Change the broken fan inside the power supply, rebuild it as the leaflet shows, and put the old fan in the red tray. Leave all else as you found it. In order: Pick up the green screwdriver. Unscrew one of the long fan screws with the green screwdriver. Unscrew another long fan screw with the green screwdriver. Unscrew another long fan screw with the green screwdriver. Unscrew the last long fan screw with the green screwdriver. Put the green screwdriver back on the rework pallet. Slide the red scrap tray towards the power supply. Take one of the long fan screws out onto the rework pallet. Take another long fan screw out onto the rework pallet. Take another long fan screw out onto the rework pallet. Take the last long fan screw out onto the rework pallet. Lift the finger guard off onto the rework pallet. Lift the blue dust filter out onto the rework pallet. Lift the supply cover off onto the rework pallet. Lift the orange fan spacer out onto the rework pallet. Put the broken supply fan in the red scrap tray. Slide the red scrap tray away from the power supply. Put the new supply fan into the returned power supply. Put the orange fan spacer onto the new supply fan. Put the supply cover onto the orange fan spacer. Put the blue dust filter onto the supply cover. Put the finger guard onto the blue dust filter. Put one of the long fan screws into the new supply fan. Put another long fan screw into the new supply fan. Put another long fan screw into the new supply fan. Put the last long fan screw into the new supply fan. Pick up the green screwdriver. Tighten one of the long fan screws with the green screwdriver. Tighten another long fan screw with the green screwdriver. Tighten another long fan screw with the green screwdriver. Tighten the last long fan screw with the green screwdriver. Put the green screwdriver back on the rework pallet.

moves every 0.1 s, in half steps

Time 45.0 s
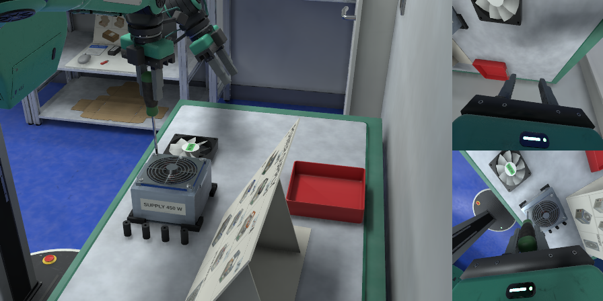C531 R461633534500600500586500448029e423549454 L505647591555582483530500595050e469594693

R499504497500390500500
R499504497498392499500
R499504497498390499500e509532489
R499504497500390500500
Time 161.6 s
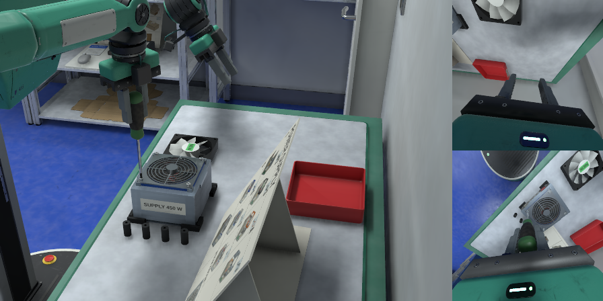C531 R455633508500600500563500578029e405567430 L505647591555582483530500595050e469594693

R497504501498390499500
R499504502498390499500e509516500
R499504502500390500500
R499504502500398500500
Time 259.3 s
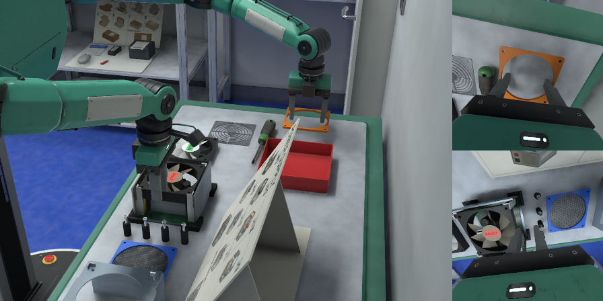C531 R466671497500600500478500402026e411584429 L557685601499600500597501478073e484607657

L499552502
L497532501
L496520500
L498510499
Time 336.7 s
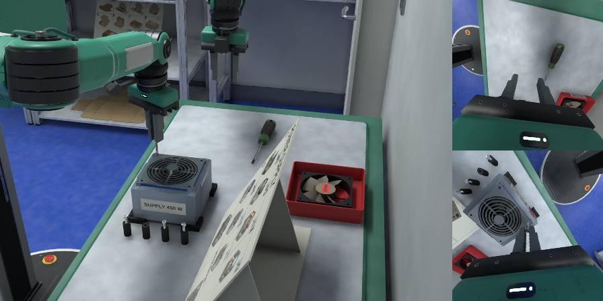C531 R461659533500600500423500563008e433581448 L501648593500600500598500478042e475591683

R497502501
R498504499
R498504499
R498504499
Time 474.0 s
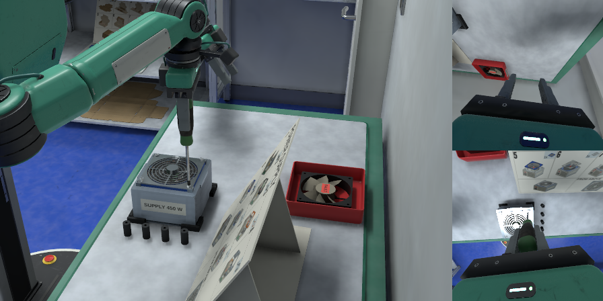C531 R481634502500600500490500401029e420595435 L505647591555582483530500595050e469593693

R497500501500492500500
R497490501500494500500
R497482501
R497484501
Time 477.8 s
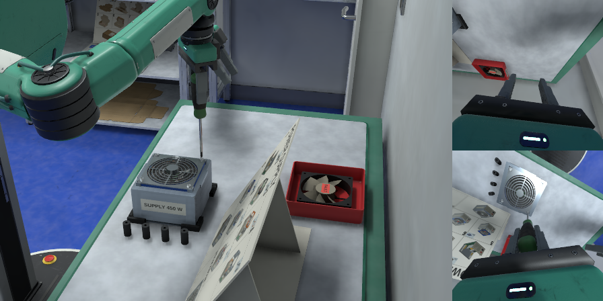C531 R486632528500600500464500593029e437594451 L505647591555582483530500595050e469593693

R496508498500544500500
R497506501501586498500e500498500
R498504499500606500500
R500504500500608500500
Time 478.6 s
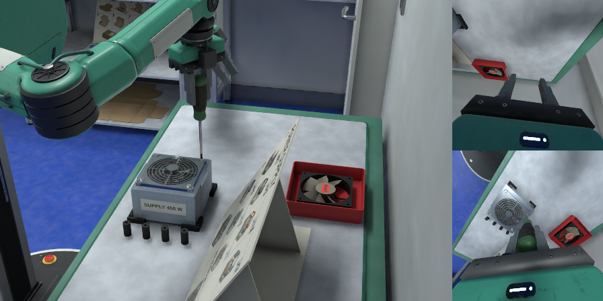C531 R486633528500600500583500556029e437593451 L505647591555582483530500595050e469593693

R499504497501608498500
R499504497500610500500
R498504499500608500500
R498504499498608499500
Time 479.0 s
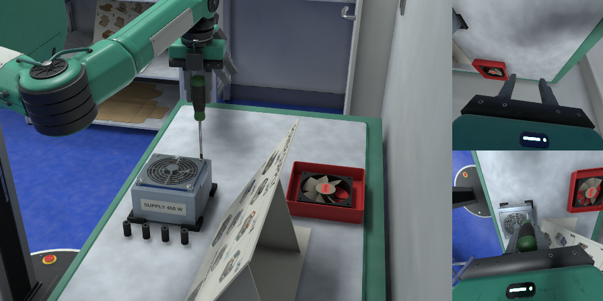C531 R486633528500600501599500486029e436592451 L505647591555582483530500595050e469593693

R498504499500608500500
R499504497500608500500
R499504497500606500500
R498504499500608500500e500494500
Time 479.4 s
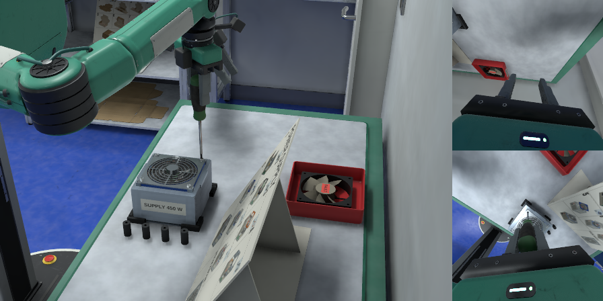C531 R487633528500600500558500419029e436592451 L505647591555582483530500595050e469593693

R498504499500608500500
R496504498500608500500
R498504499500610500500
R498504499500608500500
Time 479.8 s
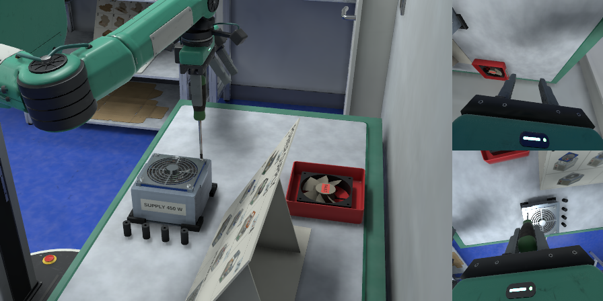C531 R487633528500600500480500402029e436590451 L505647591555582483530500595050e469593693

R498504499500606500500
R498504499503608499500e498492499
R496504498503610499500
R498504499503600499500
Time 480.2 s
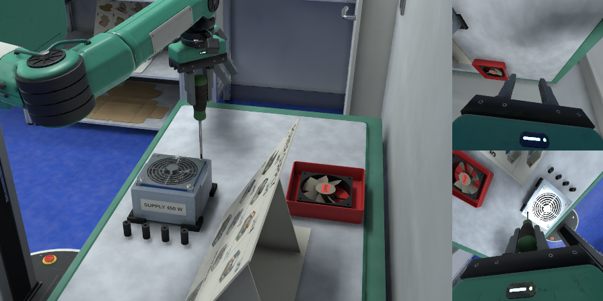C531 R487633528500600500410500457029e436588451 L505647591555582483530500595050e469593693

R498504499500562500500
R500504500500522500500
hold
R498504499
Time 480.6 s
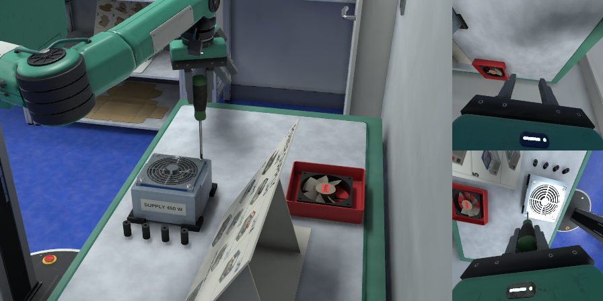C531 R487633528500600499401500483029e436588451 L505647591555582483530500595050e469593693

hold
R498500499
R498492499
R498490499501476498500
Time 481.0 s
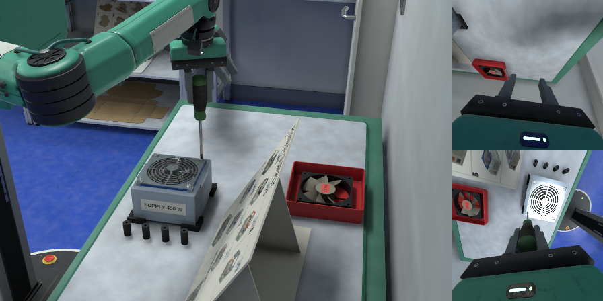C531 R487633528500600499401500483029e436588451 L505647591555582483530500595050e469593693

R497492501501432498500
R496496500500404500500
R496496498498394499500
R498498499498394499500
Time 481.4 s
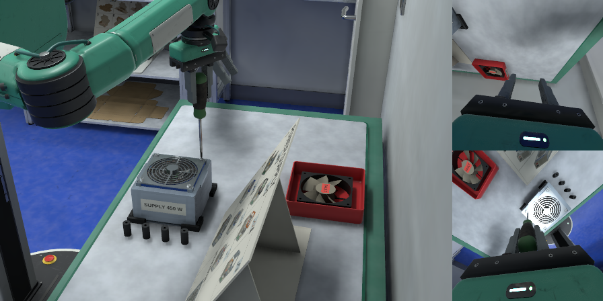C531 R487632528500600500431500428029e436589451 L505647591555582483530500595050e469593693

R497500501498392499500
R497498501500392500500
R496498500500392500500
R496498498498394499500
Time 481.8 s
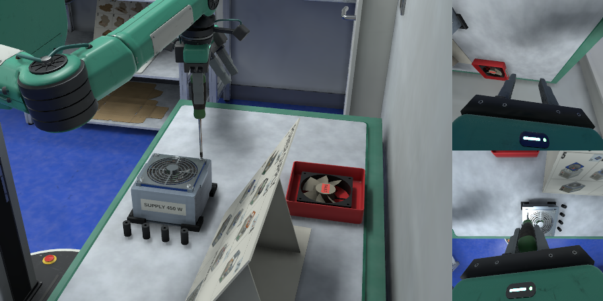C531 R487632528500600500506500400029e436590451 L505647591555582483530500595050e469593693

R496498498498394499500
R497498501500394500500
R497498501500392500500e503502503
R496498498498392499500
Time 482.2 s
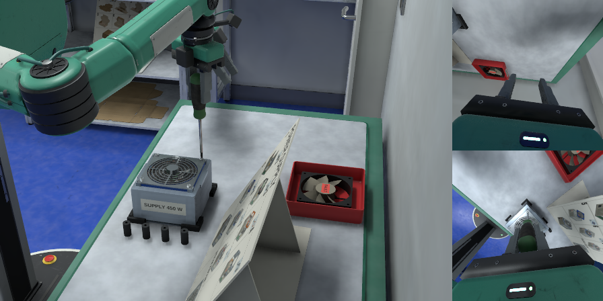C531 R487632528500600500577500437029e436591451 L505647591555582483530500595050e469593693

R496498498498394499500
R496498500499394502500
R496498500499392502500
R498498499500394500500
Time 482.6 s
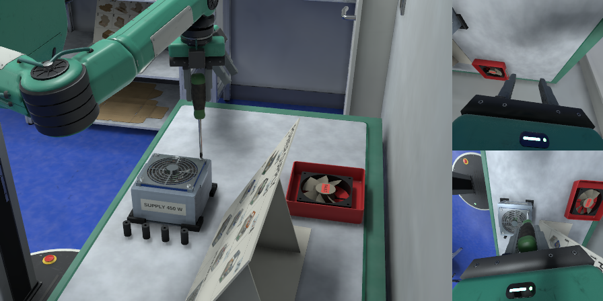C531 R486632528500600500600500503029e437592451 L505647591555582483530500595050e469593693

R498498499500394500500
R496498498498394499500
R496498498498392499500
R496498498500392500500
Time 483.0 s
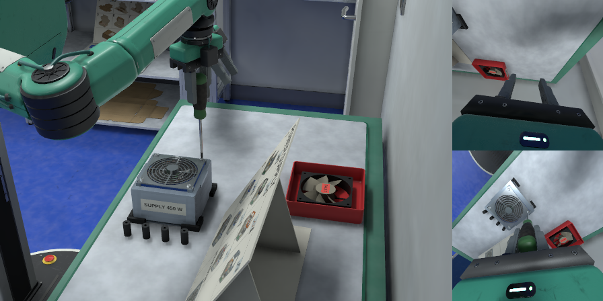C531 R486632528500600500558500581029e437593451 L505647591555582483530500595050e469593693

R498498499500392500500
R498498499498392499500
R498498499498394499500
R496500498500416500500
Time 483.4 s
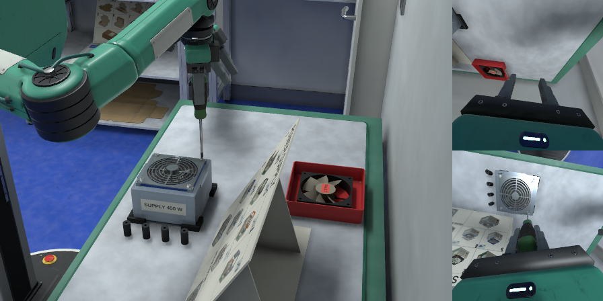C531 R486632527500600500480500598029e437595451 L505647591555582483530500595050e469593693

R496506498500462500500
R497508501500514500500e501496503
R497506501500566500500
R498506499500598500500
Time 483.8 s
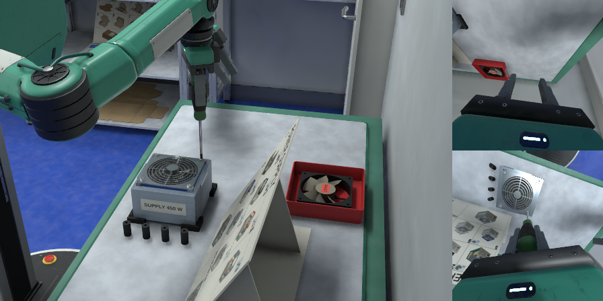C531 R486633528500600500486500599029e436594451 L505647591555582483530500595050e469593693

R498504499500610500500
R498504499500610500500
R498504499501608498500
R498504499501608498500
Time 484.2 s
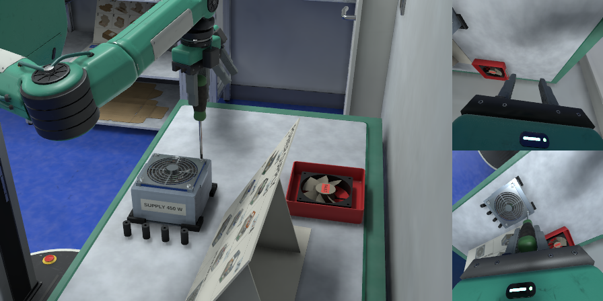C531 R486633528500600500554500584029e437594451 L505647591555582483530500595050e469593693

R499504497500610500500
R499504497500610500500
R498504499500610500500
R498504499500608500500e500496500
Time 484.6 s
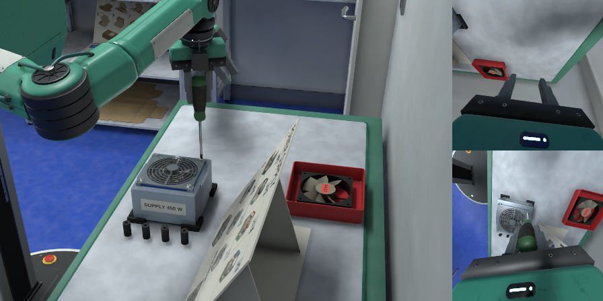C531 R486633528500600500600500507029e437594451 L505647591555582483530500595050e469593693

R498504499500608500500
R499504497500610500500
R499504497500610500500
R498504499500608500500
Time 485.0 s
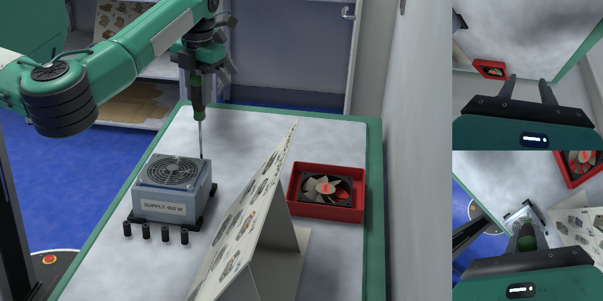C531 R487633528500600500580500440029e436593451 L505647591555582483530500595050e469593693

R498504499500608500500
R498504499500610500500
R498504499500610500500e500496500
R498504499500608500500
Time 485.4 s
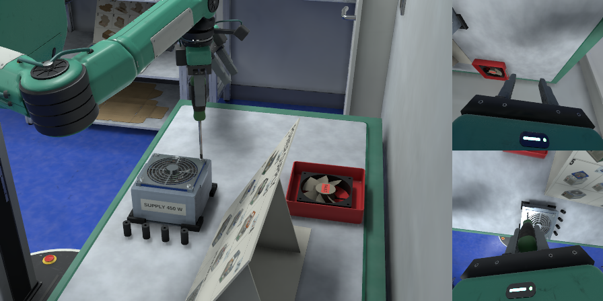C531 R487633528500600500500500400029e437592451 L505647591555582483530500595050e469593693

R498504499500608500500
R498504499500608500500
R499504497503610499500
R499504497503610499500
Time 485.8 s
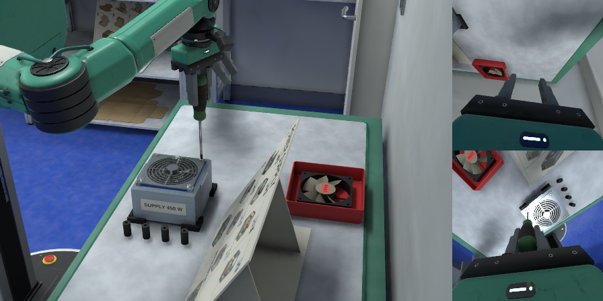C531 R487633528500600500427500431029e436591451 L505647591555582483530500595050e469593693

R498504499501610498500e500496500
R498504499500584500500
R498504499500540500500
R498504499500512500500
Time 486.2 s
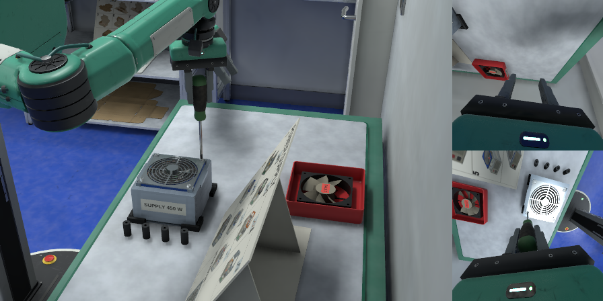C531 R487633528500600499402500482029e436590451 L505647591555582483530500595050e469593693

hold
hold
R498496499
R498490499501494498500
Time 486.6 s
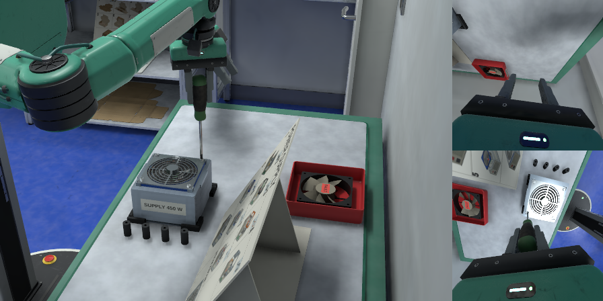C531 R487633528500600499401500484029e436590451 L505647591555582483530500595050e469593693

R498490499500456500500
R497494501500414500500
R497496501500396500500
R496496498498394499500
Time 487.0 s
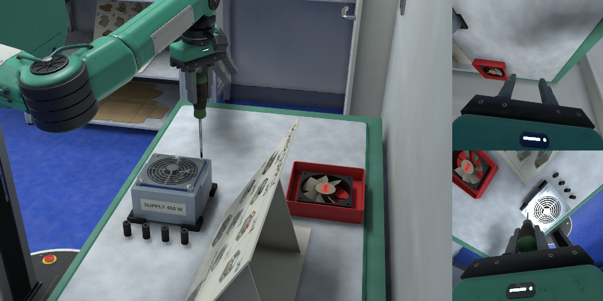C531 R487632528500600500424500435029e436590451 L505647591555582483530500595050e469593693

R496498498498394499500
R497500501500394500500
R497498501500392500500
R496498500500394500500
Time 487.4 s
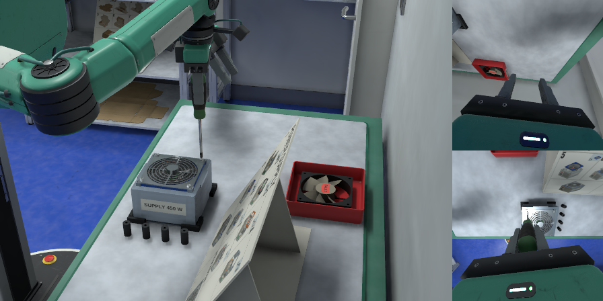C531 R487632528500600500506500400029e437592451 L505647591555582483530500595050e469593693

R496498498500392500500
R496498498500392500500e500502500
R498498499500394500500
R498498499498394499500
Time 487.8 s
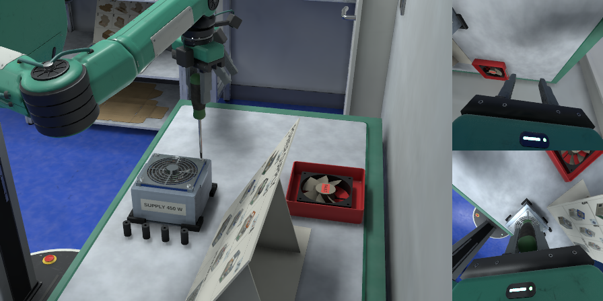C531 R487632528500600500577500436029e437592451 L505647591555582483530500595050e469593693

R496498498498392499500
R496498500500394500500
R496498500500392500500
R496498498500392500500
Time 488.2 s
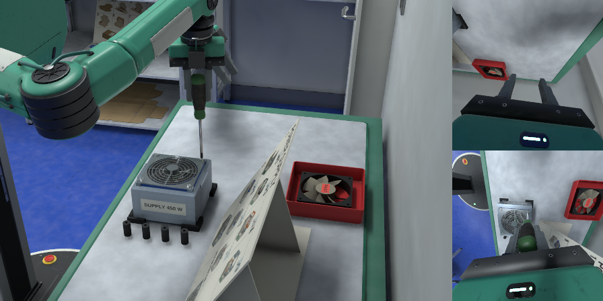C531 R486632528500600500599500513029e437593451 L505647591555582483530500595050e469593693

R496498498500392500500
R498498499498392499500
R498498499498394499500
R496498498499394502500
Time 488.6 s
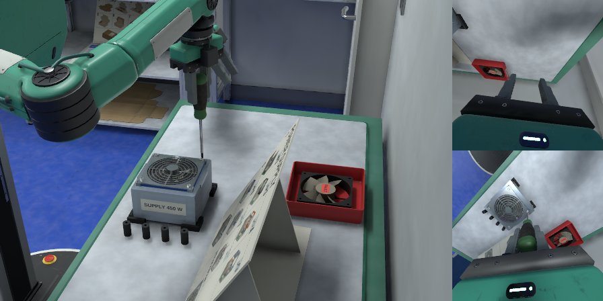C531 R486632528500600500558500581029e437594451 L505647591555582483530500595050e469593693

R496498498499392502500
R498498499498394499500
R498498499498394499500
R497498501500400500500
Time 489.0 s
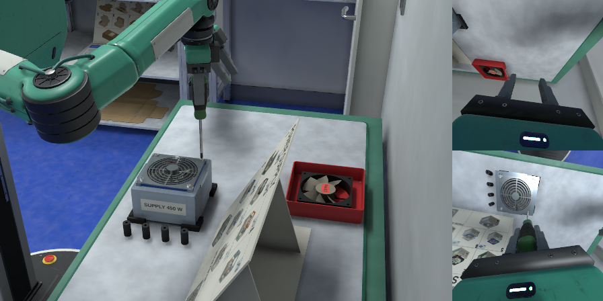C531 R486632527500600500481500598029e437595451 L505647591555582483530500595050e469593693

R497504501500438500500
R498508499500486500500
R498508499500542500500e499500497
R498506499501586498500e498496499
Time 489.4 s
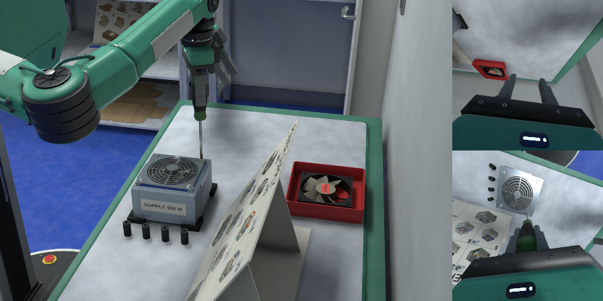C531 R486633528500600500477500597029e437595451 L505647591555582483530500595050e469593693

R498504499501606498500
R498504499500610500500
R498504499500610500500
R498504499501610498500
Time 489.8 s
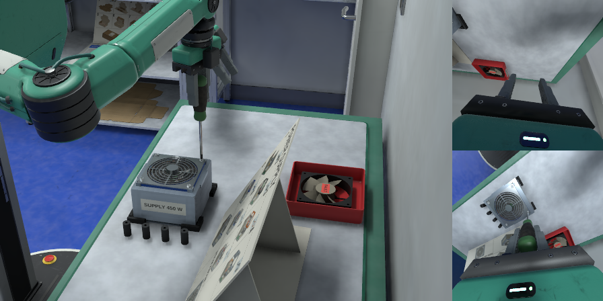C531 R486633528500600500562500578029e437595451 L505647591555582483530500595050e469593693

R499504497501608498500
R499504497501610498500
R498504499500610500500
R498504499500610500500
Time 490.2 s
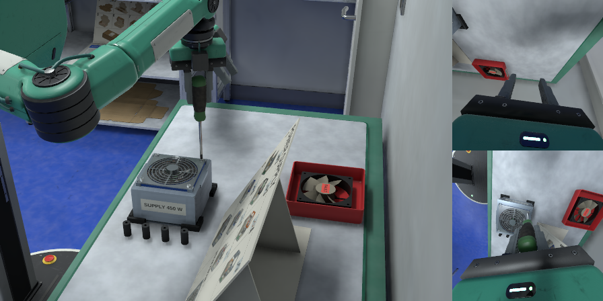C531 R486633528500600500600500507029e437595451 L505647591555582483530500595050e469593693

R498504499500610500500
R498504499500608500500e500496500
R496504498500608500500
R496504498501610498500
